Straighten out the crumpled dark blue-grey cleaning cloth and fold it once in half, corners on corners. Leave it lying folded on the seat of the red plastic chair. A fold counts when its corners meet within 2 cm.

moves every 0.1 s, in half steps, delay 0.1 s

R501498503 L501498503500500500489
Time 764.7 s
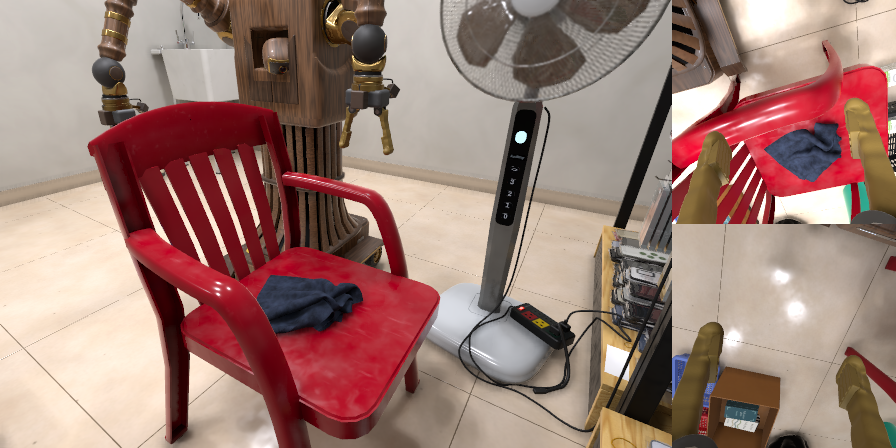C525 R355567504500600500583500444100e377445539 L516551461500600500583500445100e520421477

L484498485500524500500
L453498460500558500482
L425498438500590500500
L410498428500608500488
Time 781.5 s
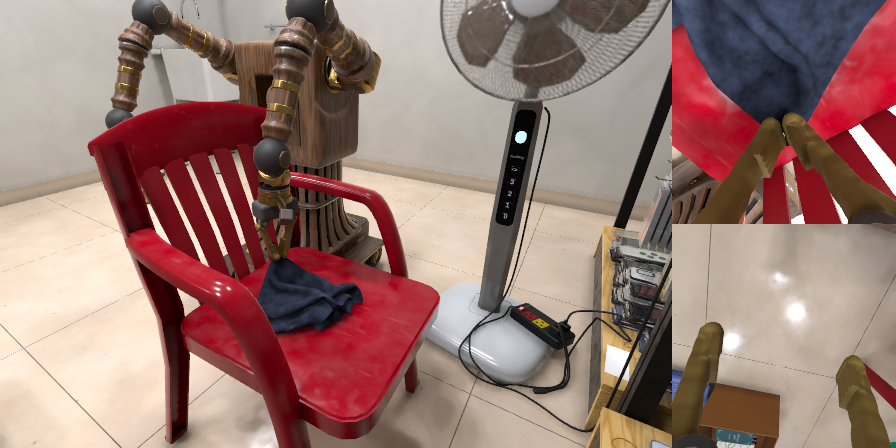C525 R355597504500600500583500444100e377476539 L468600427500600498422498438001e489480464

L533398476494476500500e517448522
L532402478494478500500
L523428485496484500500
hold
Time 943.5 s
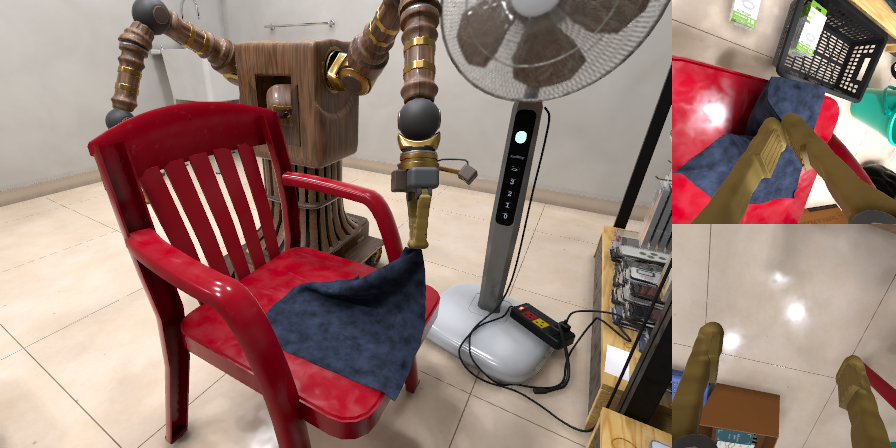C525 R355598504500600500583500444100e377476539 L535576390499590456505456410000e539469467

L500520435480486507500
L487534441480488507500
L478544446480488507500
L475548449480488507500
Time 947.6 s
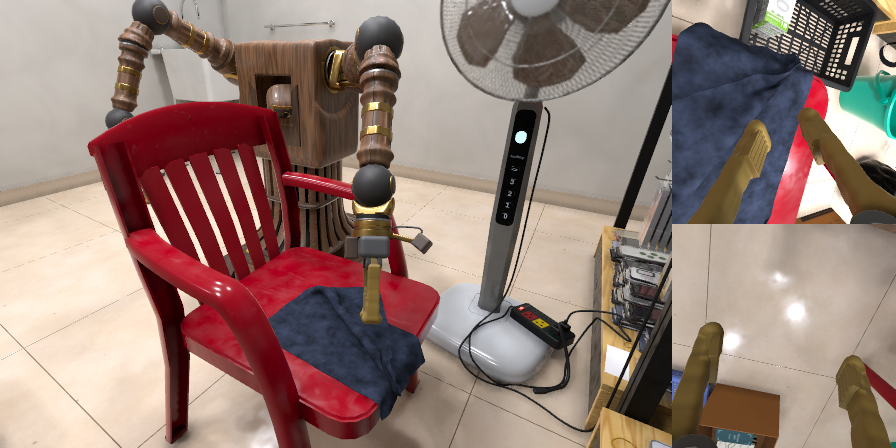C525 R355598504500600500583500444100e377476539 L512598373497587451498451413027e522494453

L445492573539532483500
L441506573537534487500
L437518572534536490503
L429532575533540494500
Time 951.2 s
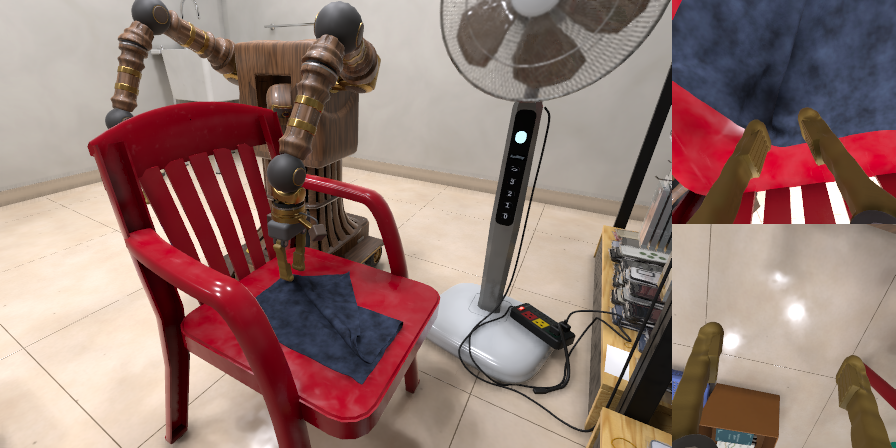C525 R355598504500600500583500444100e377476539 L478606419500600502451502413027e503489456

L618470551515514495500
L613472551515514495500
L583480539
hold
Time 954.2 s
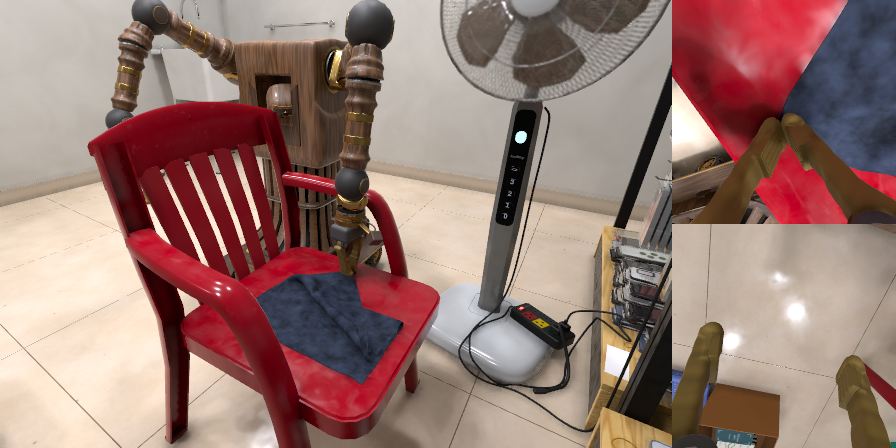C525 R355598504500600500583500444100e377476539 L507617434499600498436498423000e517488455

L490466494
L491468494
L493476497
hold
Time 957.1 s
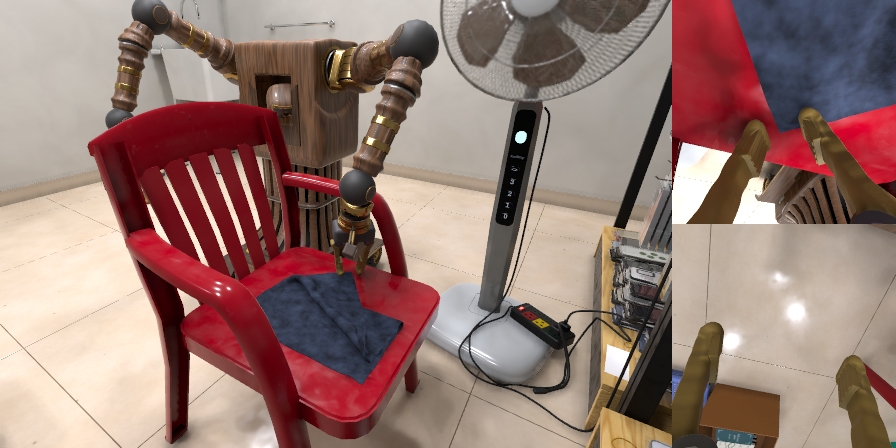C525 R355598504500600500583500444100e377476539 L507615434495598517401498487028e539497456

L502508501500500500485
L504506500
L505506498501500498494
L504506500501500498494
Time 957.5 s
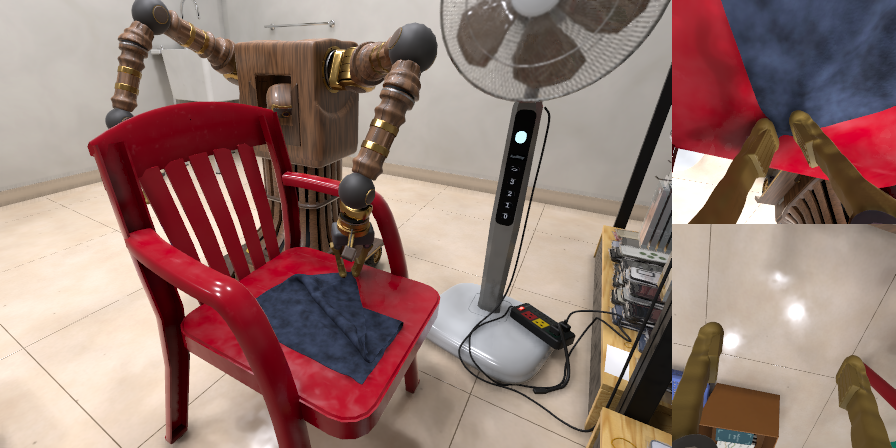C525 R355597505500600500583500444100e377476539 L507617434495598517401497487013e539498456

L505504504501500498495
L504504506
L503502508
L503494508
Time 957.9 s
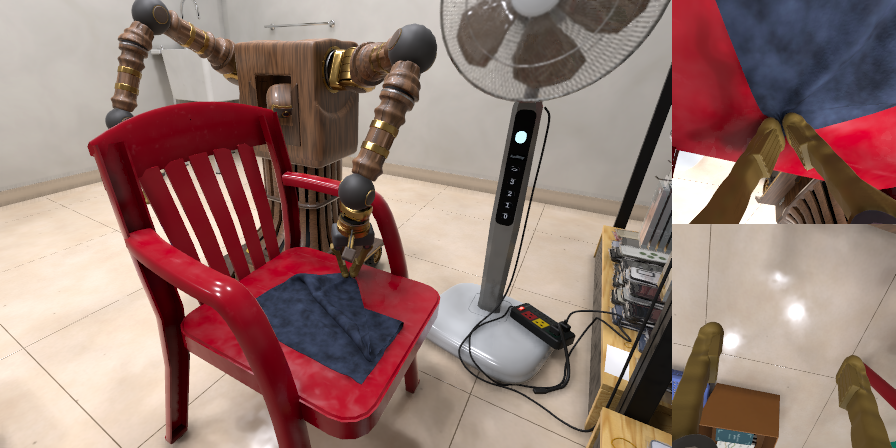C525 R355598505500600500583500444100e377476539 L507617433495598517401497487002e539498455

L503484508
L501472503
L496460499
L491452494
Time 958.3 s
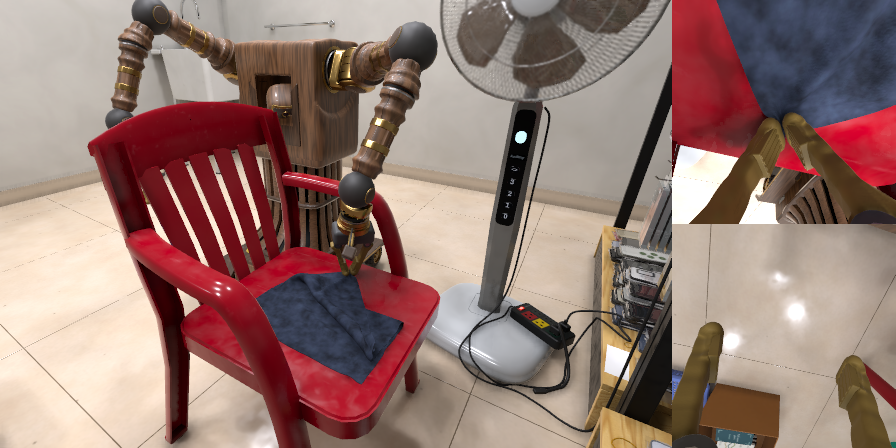C525 R355598504500600500583500444100e377476539 L507615434496598518401498487002e539497456

L488450493
L490462494
hold
hold
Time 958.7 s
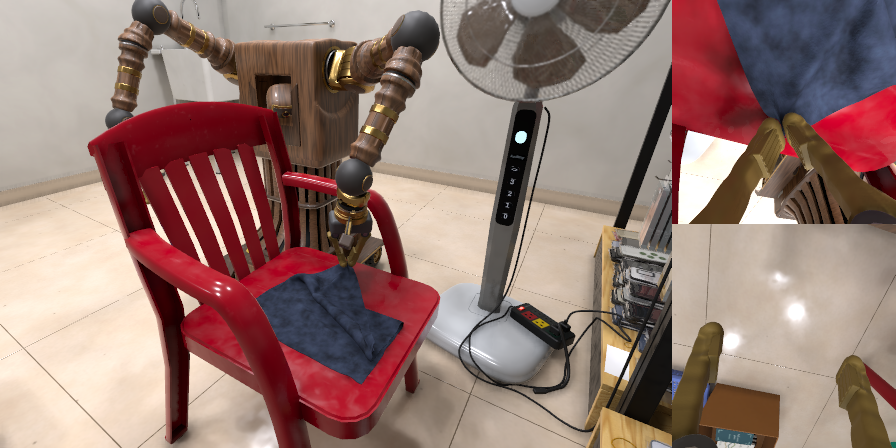C525 R355597504500600500583500444100e377476539 L505609433496598518401498487002e540492457

hold
hold
hold
hold
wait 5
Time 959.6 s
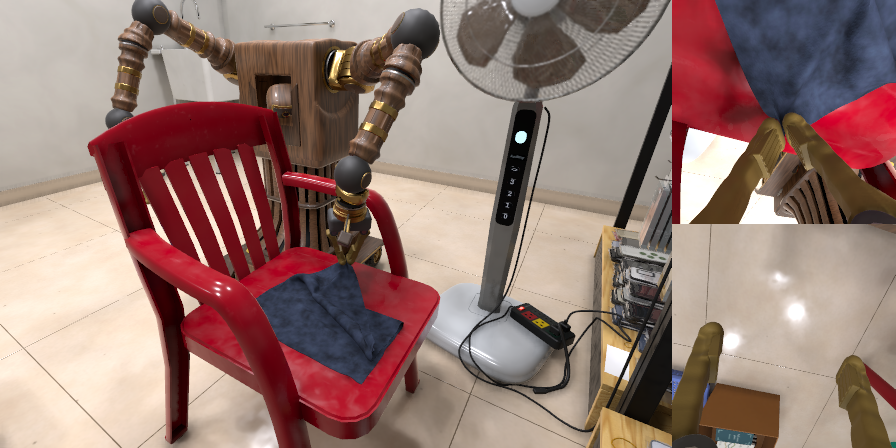C525 R355598504500600500583500444100e377476539 L505608432496598518401498487002e540492457

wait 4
L484474492497490501500
L466450482495480502500
L450430474492474503500
L445424472492472503500
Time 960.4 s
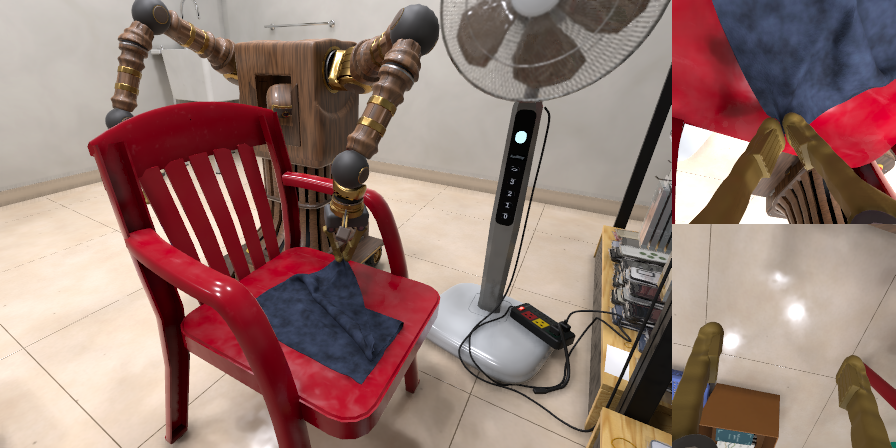C525 R355598504500600500583500444100e377476539 L502604431494599516402497481002e539490457

L442424468492470503500
L439428465492468503500
L436432462492464503500
L433438458492462503500
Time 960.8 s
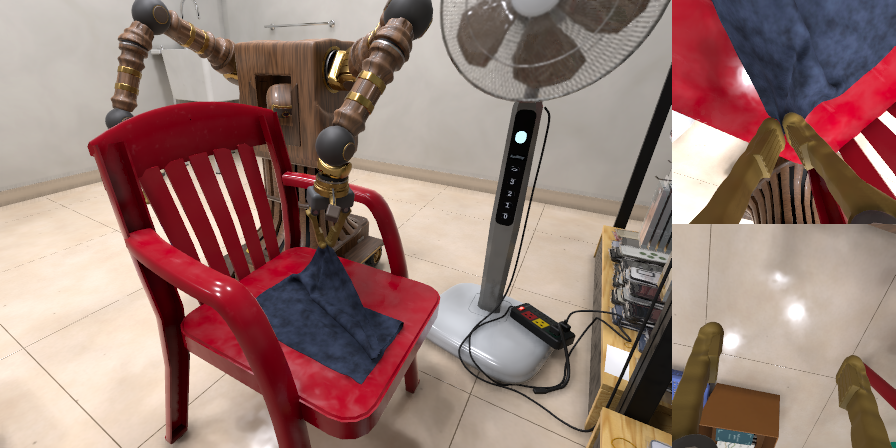C525 R355598504500600500583500444100e377476539 L492592425490599511406494466002e536482459

L431446458492462503500
L431458458491462505500
L436486462491466505500
L439514465491468505500
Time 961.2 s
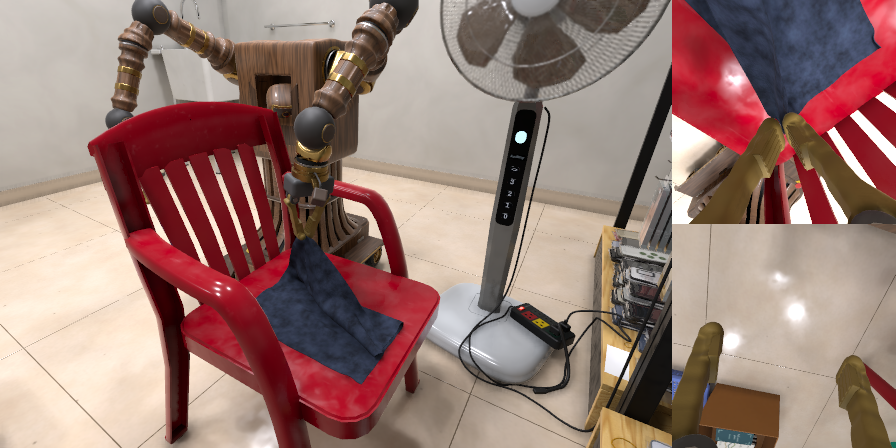C525 R355598504500600500583500444100e377476539 L481585418487599504415491447002e529478460

L440538468492470503500
L441550470492470503500
L443554471492470503500
L444554474492470503500
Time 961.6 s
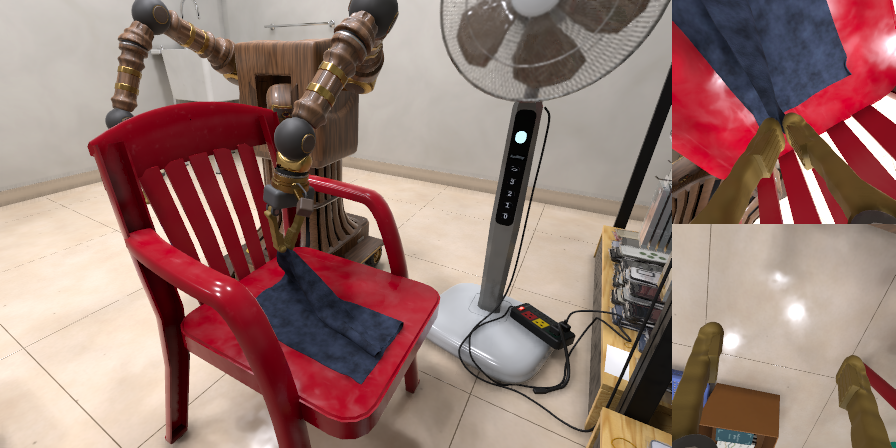C525 R355598504500600500583500444100e377476539 L472590413485599498426488434002e519481457

L448552473492472503500
L452552475494476504500
L456550474495480502500
L459550473495484502500
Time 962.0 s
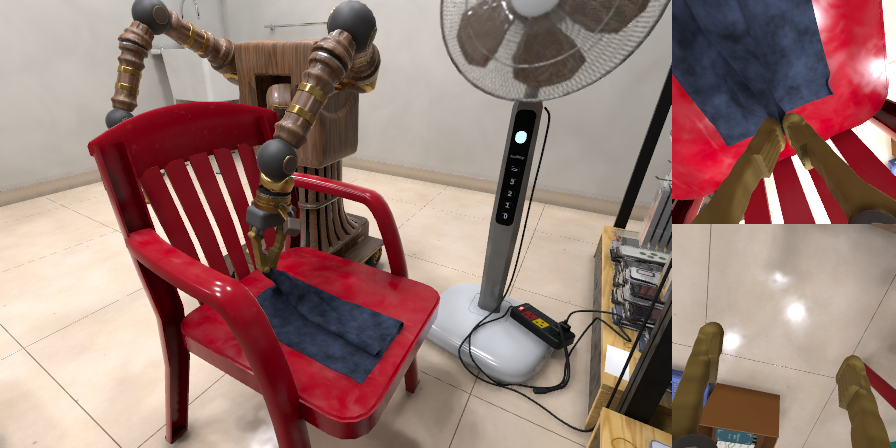C525 R355598504500600500583500444100e377476539 L463599408484598493436484425002e509488455

L463548475495486502500
L466544476497488503500
L478532485497492501500
L488516493
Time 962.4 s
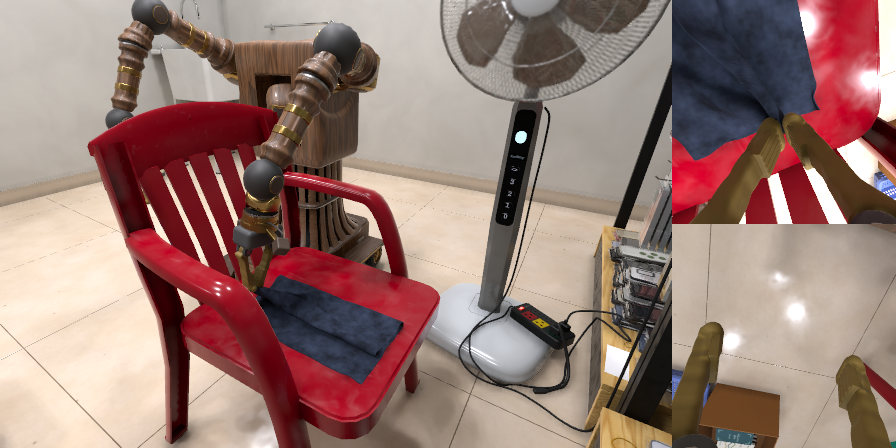C525 R355598504500600500583500444100e377476539 L457607404484598490442482420002e502497454

hold
hold
hold
hold
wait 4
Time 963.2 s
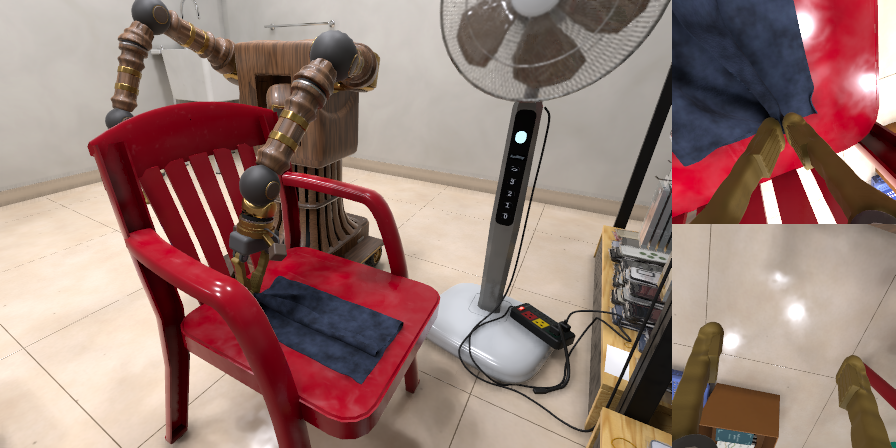C525 R355598504500600500583500444100e377476539 L456608403484598489443482420002e500500454

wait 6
L501498503
L508486507
L522462520
L537436532
L547420540
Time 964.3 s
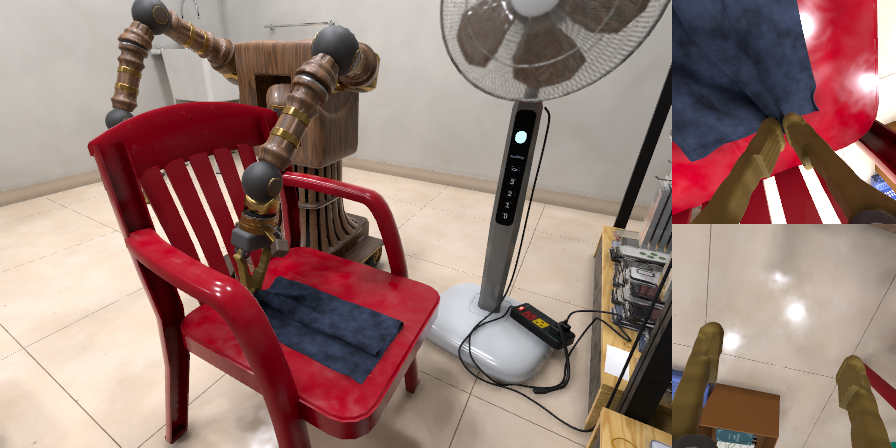C525 R355598504500600500583500444100e377476539 L458606404484598489443482420002e501498454

L551416546
L554418549
L556420550
L557422551
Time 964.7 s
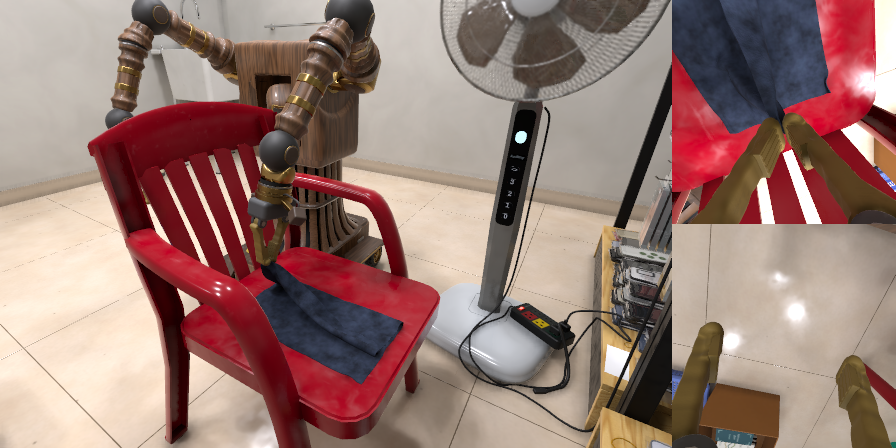C525 R355598504500600500583500444100e377476539 L466593411484598489443481420002e508483457

L547434540
L522456520
L493482495
L472504474
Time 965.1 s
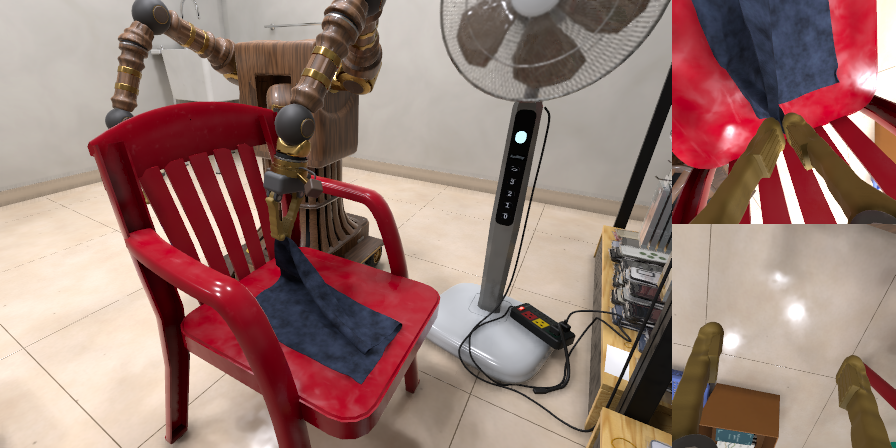C525 R355598504500600500583500444100e377476539 L472584416484598489443482420002e515472462

L457518462
L452530458
L452540458
L454548458
